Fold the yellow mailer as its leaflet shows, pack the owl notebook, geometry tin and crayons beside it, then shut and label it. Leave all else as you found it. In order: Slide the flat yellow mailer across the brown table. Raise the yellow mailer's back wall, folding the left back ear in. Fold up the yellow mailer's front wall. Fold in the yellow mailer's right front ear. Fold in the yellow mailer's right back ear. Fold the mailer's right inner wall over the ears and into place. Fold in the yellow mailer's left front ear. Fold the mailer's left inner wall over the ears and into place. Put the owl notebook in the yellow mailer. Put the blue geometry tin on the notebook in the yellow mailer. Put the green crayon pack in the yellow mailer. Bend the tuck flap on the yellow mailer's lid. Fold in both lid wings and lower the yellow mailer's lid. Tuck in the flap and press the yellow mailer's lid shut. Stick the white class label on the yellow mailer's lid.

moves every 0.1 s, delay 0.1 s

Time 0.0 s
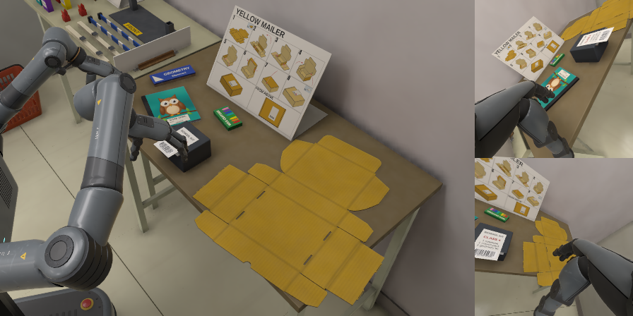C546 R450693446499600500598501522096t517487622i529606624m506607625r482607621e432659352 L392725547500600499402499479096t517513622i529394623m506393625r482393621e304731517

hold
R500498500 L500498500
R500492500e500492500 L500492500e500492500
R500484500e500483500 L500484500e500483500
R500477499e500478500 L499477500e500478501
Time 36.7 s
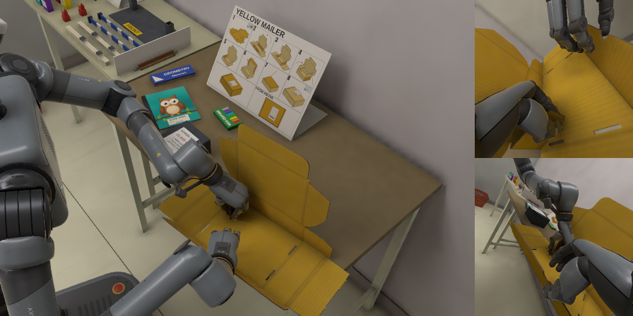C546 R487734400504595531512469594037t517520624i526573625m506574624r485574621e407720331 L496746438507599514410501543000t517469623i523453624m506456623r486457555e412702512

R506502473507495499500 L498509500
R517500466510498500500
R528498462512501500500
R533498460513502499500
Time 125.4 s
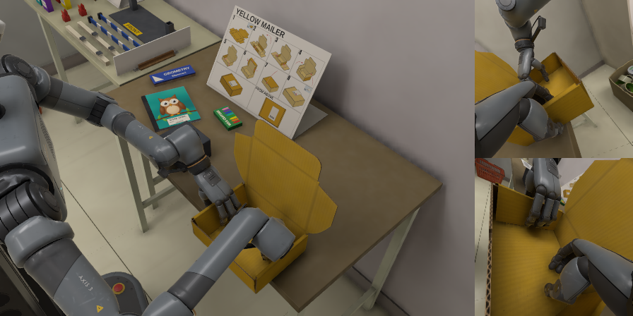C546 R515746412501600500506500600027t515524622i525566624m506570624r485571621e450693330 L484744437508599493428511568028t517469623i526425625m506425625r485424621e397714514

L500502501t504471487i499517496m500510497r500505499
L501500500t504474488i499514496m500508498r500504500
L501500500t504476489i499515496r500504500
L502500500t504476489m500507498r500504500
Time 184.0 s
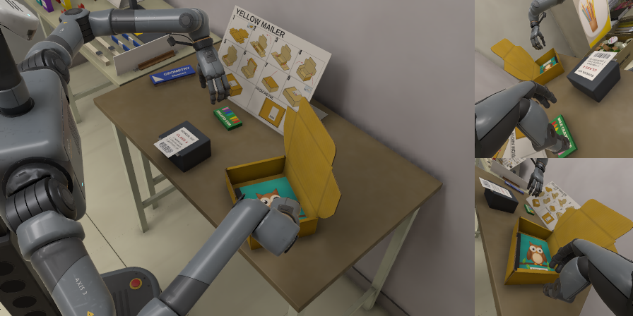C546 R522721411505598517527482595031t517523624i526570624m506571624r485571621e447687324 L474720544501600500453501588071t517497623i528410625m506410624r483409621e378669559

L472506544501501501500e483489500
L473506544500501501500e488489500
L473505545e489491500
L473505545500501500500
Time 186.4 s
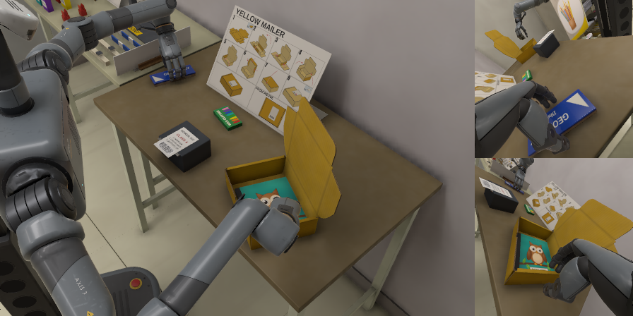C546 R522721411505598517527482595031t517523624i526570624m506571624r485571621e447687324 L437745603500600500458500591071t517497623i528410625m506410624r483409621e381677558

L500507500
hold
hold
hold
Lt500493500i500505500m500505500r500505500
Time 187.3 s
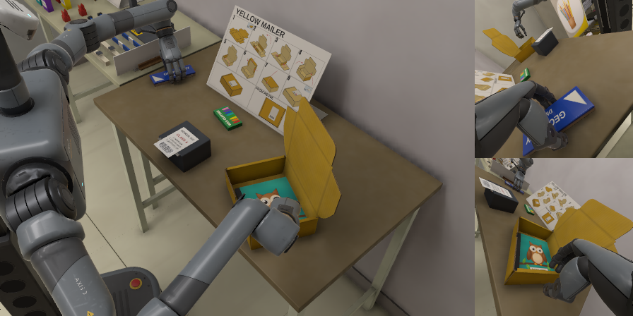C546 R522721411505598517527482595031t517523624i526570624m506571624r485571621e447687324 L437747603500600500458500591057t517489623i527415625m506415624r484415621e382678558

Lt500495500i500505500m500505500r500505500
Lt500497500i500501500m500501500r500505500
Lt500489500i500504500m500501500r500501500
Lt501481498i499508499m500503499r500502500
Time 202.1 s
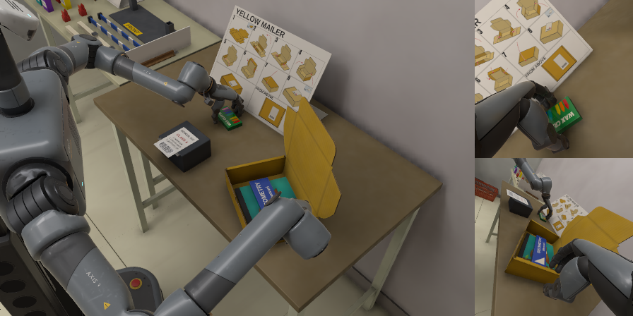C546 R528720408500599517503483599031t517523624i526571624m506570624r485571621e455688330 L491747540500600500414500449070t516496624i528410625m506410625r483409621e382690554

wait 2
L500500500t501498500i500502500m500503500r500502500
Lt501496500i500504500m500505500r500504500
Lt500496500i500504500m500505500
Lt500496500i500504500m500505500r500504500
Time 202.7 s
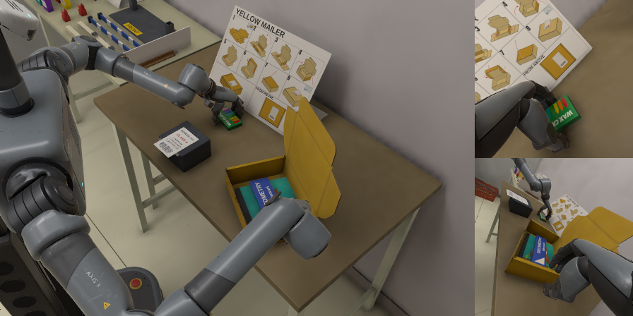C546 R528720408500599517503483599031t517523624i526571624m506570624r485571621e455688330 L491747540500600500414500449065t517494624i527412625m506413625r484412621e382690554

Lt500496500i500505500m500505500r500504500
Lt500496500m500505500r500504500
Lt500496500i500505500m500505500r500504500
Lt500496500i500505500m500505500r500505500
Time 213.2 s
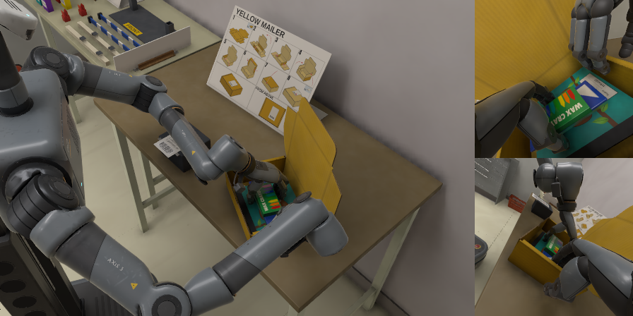C546 R530736417495598517472482594029t517525623i526571625m506572624r485572621e465694347 L518744451500600500404500472068t517495624i527412625m506409624r484413621e435700514

R500474501500501500500t501510498 L499463500t500491500i500506500m500505500r500504500e507485506
R500473498500502501500i500495499m500497499 L498453501500501498500t500492500i500506500m500506500r501506500
R503478493501505503500i500497500m500498500 L499449502501502496500t500493500i500506500m500507500r501506500
R507484487503510505500t499489503i500505502m500500501r500498501 L501449503502503494500t500502500i500501500m500502500r500501500
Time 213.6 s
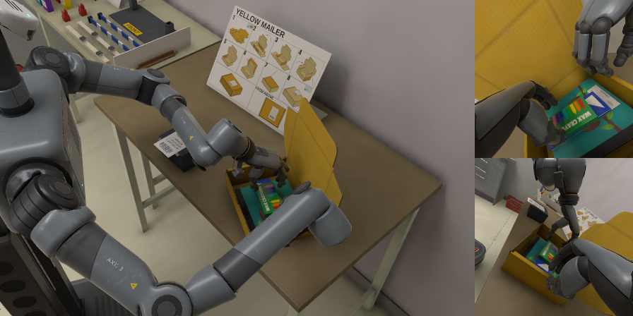C546 R531724416494598517477482595012t518536621i525563623m506567623r485571620e466690345 L518724452503600500404503474047t517482624i527420625m506417625r484419621e438693517

R510489483504513507500 L502450506502504493500t500498500i500505500m500505500r500505500
R508494487503510506500t499491502m500501501e498495493 L501465504501503495500t499497500i499510500m500509500r501510500e502486508
R503498495r500499500 Lt500496500i499511500m500512500r501511500
L500499501500500499500t500496500i499506500m500507500r501506499
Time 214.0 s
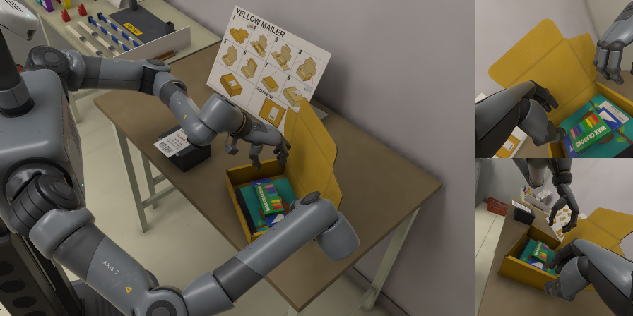C546 R534721412489597522491477597026t517526624i525569625m506568625r485569621e465689342 L519710453511599502403511478039t517481624i526427625m506424625r485426622e439689519

Lt500496500i500503500m500505500r500503499
Lt500496500m500503500
Lt500497499i500503499m500502500
R501499497501502501500 L500494500500500499500i500501500
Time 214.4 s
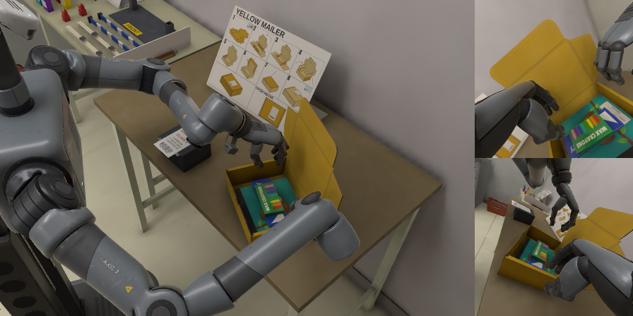C546 R534721412489597522491477597026t517525624i525569625m506568625r485569621e465689342 L519710454511599502403511477028t517476624i525432625m506431625r485431621e439688520

R503497494502505503500 L500483502501501497500t500499500i500499500
R505496491502507504500 L500478503501502496500i500499500
R505496491501507503500 L500480502501502497500
R506495489502508504500 L501474503501502496500
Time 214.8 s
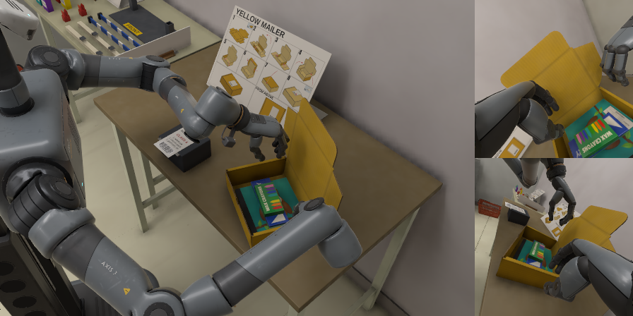C546 R536720408487596526501474597026t517525624i525569625m506568625r485569621e464688340 L520702455516599503403516480027t517475624i525432625m506431625r485431621e439686521

R508493484504512507500 L501461505501503493500
R510491481504515509500 L503453506502504492500e503480508
R511490481504516509500 L506451507502504492500e505477505
R510490484505516508500 L514453508501503494500e506479501
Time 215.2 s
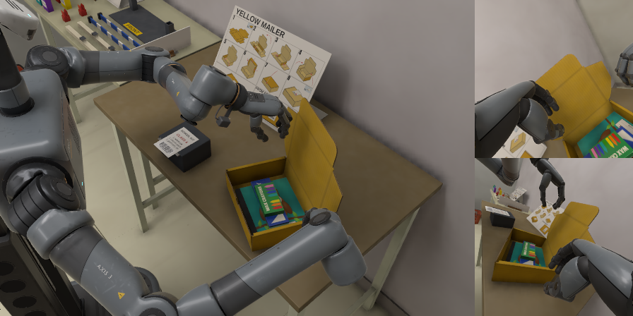C546 R540716401482592535524470592026t517525624i525569625m506568625r485569621e462687337 L522683457527596504405527485027t517475624i525432624m506431625r485431621e440678524

R510490486505516508500 L525460511501502496500e508477497
R510489488504516509500 L532467512
R509488490504516509500 L533473511
R507487492504516509500 L527482508
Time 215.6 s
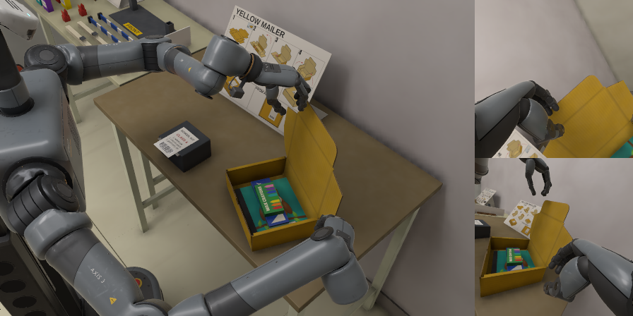C546 R544711396480587545550470581026t517525624i525569625m506568625r485569621e459686333 L535668462530595505406530487027t517475624i525432624m506431625r485431621e444669521

R506487495505516509500 L518491506
R506486497505516508500 L513500504
R506486499504516508500 L511507502
R506486500504516508500e492490489 L508509502
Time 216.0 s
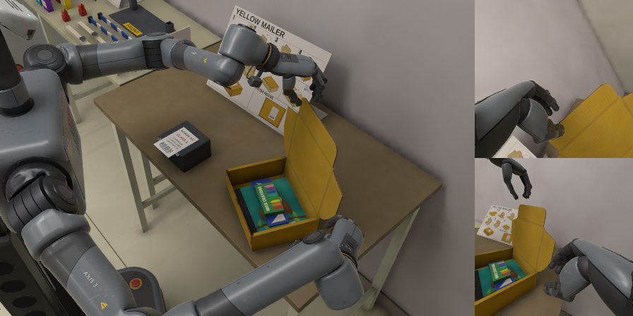C546 R547705395481581556572473564026t517525624i525569625m506568625r485569621e455684329 L542667464530595505406530487027t517475624i525432624m506431625r485431621e446667518

R505485502505516509500e492489489 L503506501
R504484503505515509500e493489490 L500502500
R503484504504515508500
R504484505504516508500
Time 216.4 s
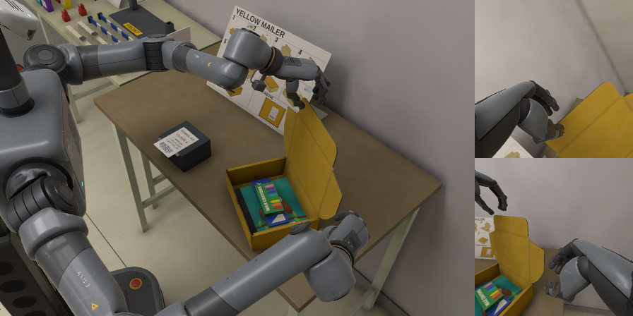C546 R550698396485574565588481543026t517525624i525569625m506568625r485569621e452679324 L543668464530595504406531487027t517475624i525432624m506431625r485431621e446668518

R504484506505516509500
R503484507505516509500
R503485507505516508500
R503487510505516508500
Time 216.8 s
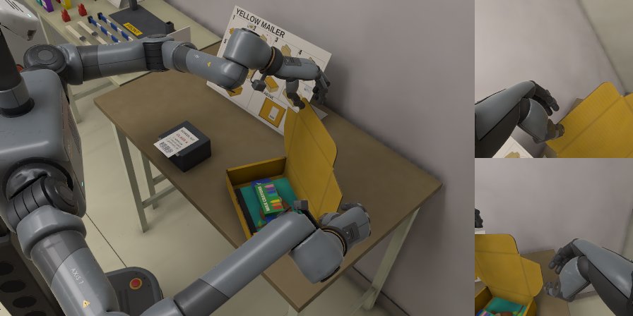C546 R551692399491569572597490522026t517525624i525569625m506568625r485569621e451674322 L543668464530595504406531487027t517475624i525432624m506431625r485431621e446668518

R503492515504515509500
R502501520503511507500
R501512524502506503500
R500514520
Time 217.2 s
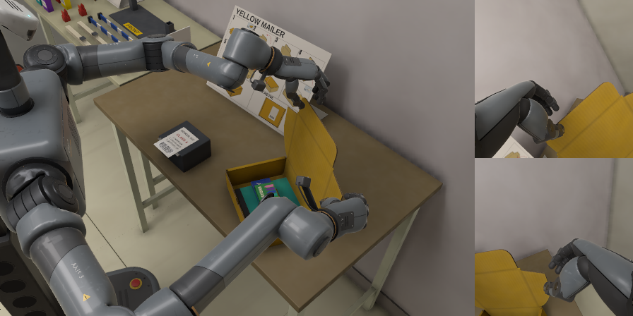C546 R553690406498565576600500502026t517525624i525569625m506568625r485569621e451670322 L542668464530595504406531487027t517475624i525432624m506431625r485431621e446668518

R500507509
hold
hold
hold
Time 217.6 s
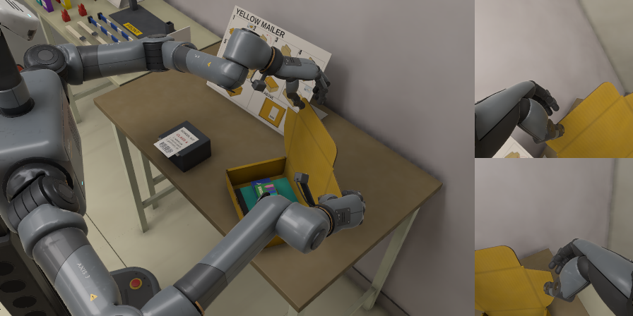C546 R553693410499564577600500502026t517525624i525569625m506568625r485569621e453672323 L543668464530595504406531487027t517475624i525432624m506431625r485431621e446668518

hold
L500507500
L500514500
L500516500
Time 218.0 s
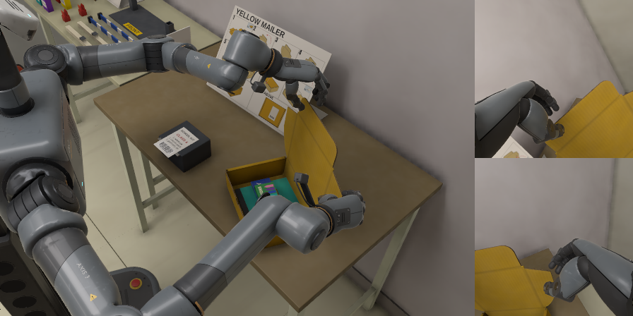C546 R553693410499564577600500502026t517525624i525569625m506568625r485569621e453672323 L543671464530595505406531487027t517475624i525432624m506431625r485431621e445669518

L499514500
L499508500
L500502500500499500500
hold
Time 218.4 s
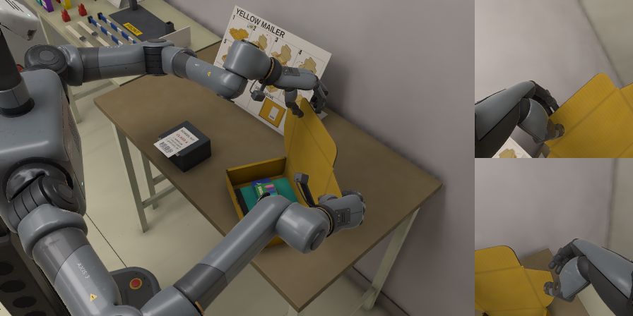C546 R553693410499564577600500502026t517525624i525569625m506568625r485569621e453672323 L542675464530595505406531487027t517475624i525432624m506431625r485431621e445671519

hold
Lt500497500i500502500m500503500r500502500
Lt500494500i500504500m500505500r500504500
Lm500505500
Lt500495500i500504500m500505500r500504500
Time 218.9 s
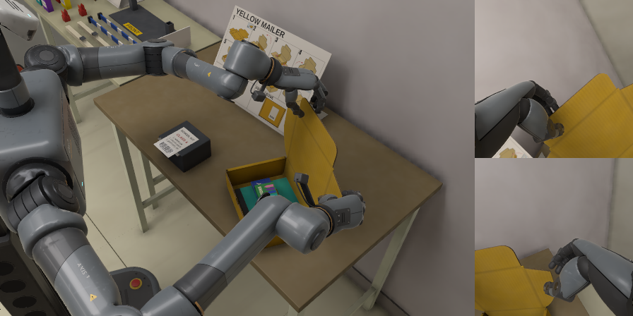C546 R553693410499564577600500502026t517525624i525569625m506568625r485569621e453672323 L543675464530595505406531486022t517472624i525434624m506434625r486433621e445671518

Lt500495500i500504500m500505500r500504500
Lt500495500i500504500m500505500r500504500
Lt500495500i500505500m500505500r500504500
Lt500495500i500505500m500505500r500504500
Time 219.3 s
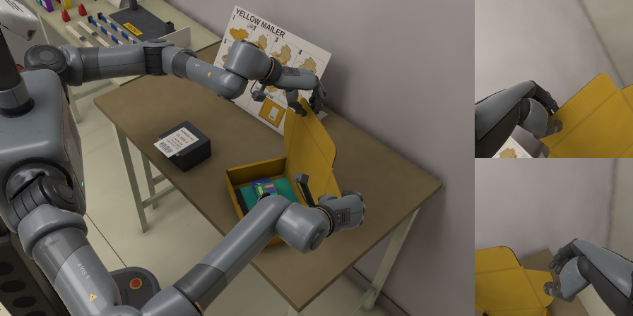C546 R553693410499564577600500502026t517525624i525569625m506568625r485569621e453672323 L543675464530595505406531486011t517466624i525438625m506440625r486438621e445671518

Lt500495500i500505500m500505500r500504500
Lt500495500i500505500m500505500r500504500
L499500500500500498500t500498499i500501499m500501499r501506500
L496501500500501493500t500493497i500504498m500501498r501506500
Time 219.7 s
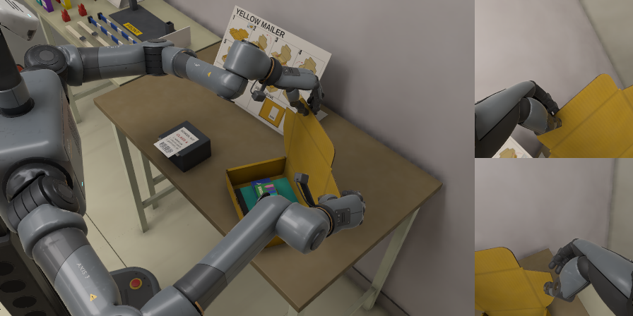C546 R553693410499564577600500502026t517525624i525569625m506568625r485569621e453672323 L543675464531595505406531486001t517462624i524443625m506445625r487443621e445672519

L492503499500501487500t501488495i500506497m500502498e489512515
L490503499500501484500t501487495i499507497m500503498
L490503499500501483500t501489496
L492505499500501483500r500503499
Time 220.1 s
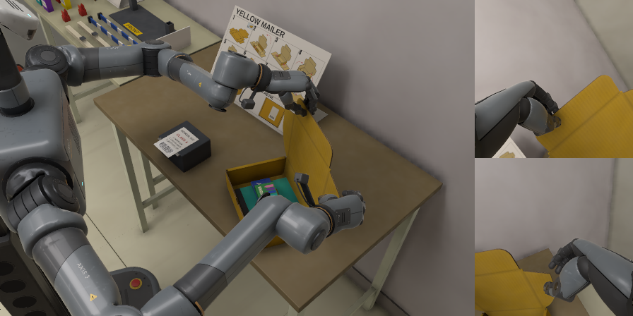C546 R553693410499564577600500502026t517525624i525569625m506568625r485569621e453672323 L540675463549587504414549488000t517460623i524442624m506445624r487447621e439678525

L494508499500502483500m500504499
L496510500500502483500
L497512500501502483500i499510497r500504498
L498516500501502483500
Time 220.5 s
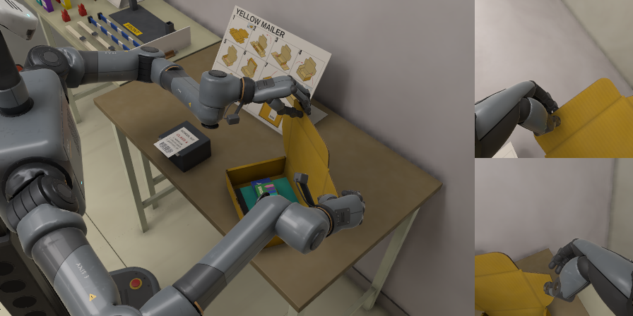C546 R552693410499564577600500502026t517525624i525569625m506568625r485569621e453672323 L537676463570571502429570490000t517458622i525440625m506444625r487446622e433687529

L500519501501502484500t501493498e485520504
L502524501501502484500e486519502
L503527502501502484500e486520500
L503530502501502485500e487520498
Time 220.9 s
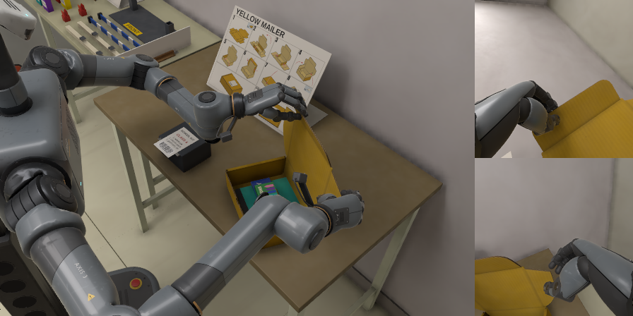C546 R552693410499564577600500502026t517525624i525569625m506568625r485569621e453672323 L536680462587550501450586493000t517455621i525440625m506443626r487445622e427695530

L502529502501502485500t501496499m500507497e490516497
L502528501501503485500e494512497
L502526501501503486500e497508496
L502518501500502492500t502491497i500506498
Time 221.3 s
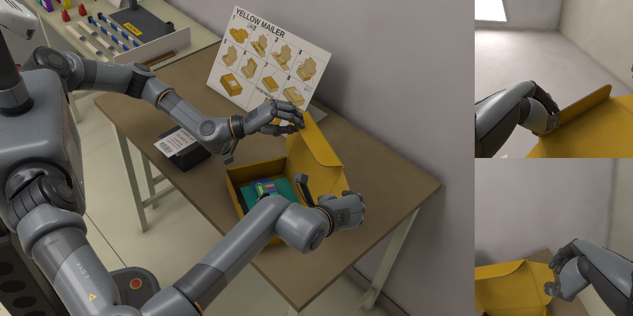C546 R553693410499564577600500502026t517525624i525569625m506568625r485569621e453672323 L537689462595531499469595496000t517460623i524444624m506444625r487445621e424700529

hold
Lt502488496i500503499m500505497
hold
L501503501t502491497i500502499m500504498r500504498
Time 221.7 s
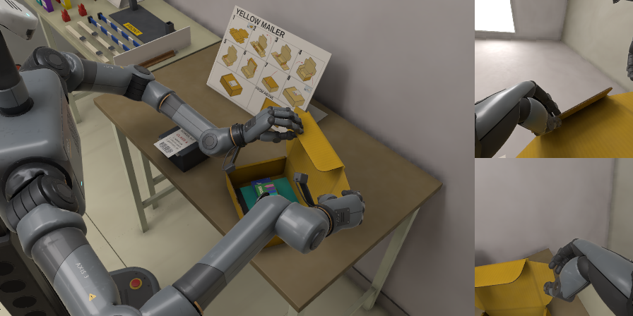C546 R553693410499564577600500502026t517525624i525569625m506568625r485569621e453672323 L537692462597523498477597497000t517461624i524445624m506444625r487445621e424701529

L500498500499499503500t501497499i500501500m500501500r500501499
L499492500499499506500t500501500i500499500m500500501r500499500
L496487499498499507500t500502500i500499500m500499500
L494484499498499508500t500502500i500498500m500498500r500498500
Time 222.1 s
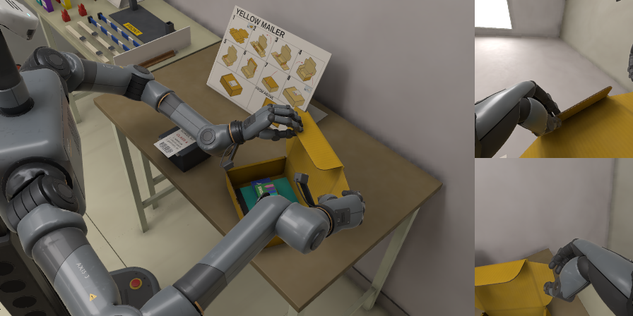C546 R553693410499564577600500502026t517525624i525569625m506568625r485569621e453672323 L536690462596529498471596497002t517462624i524444624m506443626r487444621e423701529

L489480499499498511500t500503500i500498500m500497500r500497500e499496505
L483475499499498513500t500506500i501494500m500494500r499493500e500493507
L479474500497498514500t500511500i501489500m500490499r499489500e500491507
L477478503496498515500t500510500
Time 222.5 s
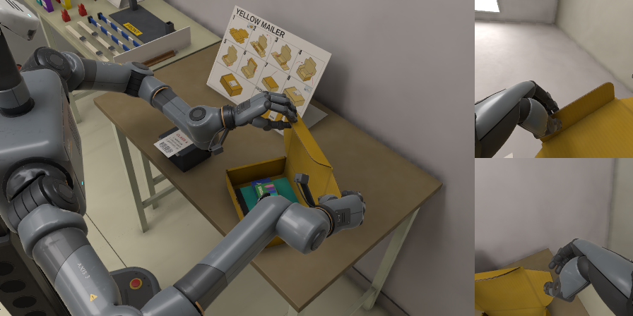C546 R553693410499564577600500502026t517525624i525569625m506568625r485569621e453672323 L528680462588547499453588493015t517468624i525437624m506437625r486437621e423698532

L478487512493499514500
L481497520488500512500
L484504527485500511500
L485507531484500510500e473501519
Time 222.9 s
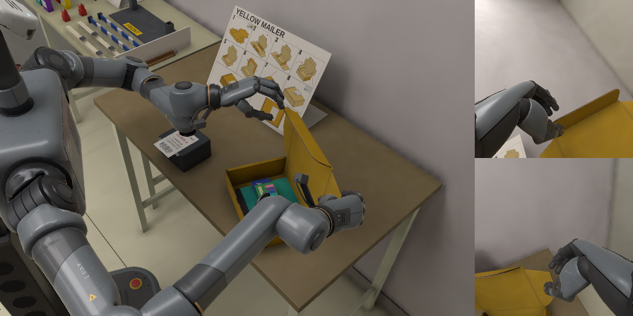C546 R553693410499564577600500502026t517525624i525569625m506568625r485569621e453672323 L519678470577563490437575479027t517475624i526431624m506432624r486432621e416698538

L485508531484500510500e470499520
L486509530484500510500e470499518
L490509528484500509500e472498515
L494509526484500510500
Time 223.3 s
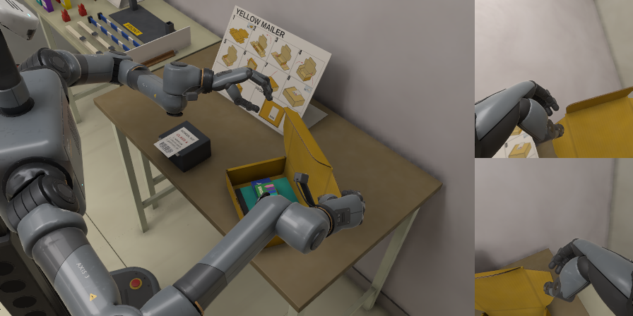C546 R553693410499564577600500502026t517525624i525569625m506568625r485569621e453672323 L513682482567569473427557463027t517475624i526431624m506432624r485431621e403697546

L501509522484500510500
L508510518484500510500
L515510515484501511500
L520510512485501511500
